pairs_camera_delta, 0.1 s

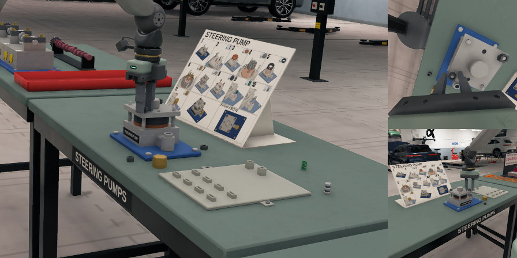R -124 -55 1589, -8 97 25, 53 -17 83, 28. Base. Camera 460, 7 -96 -25

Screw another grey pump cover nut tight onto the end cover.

rotation rx=+2.1 ry=-26.5 rz=-6.9 | base forward=+0 left=+0 turn_left=+0.0
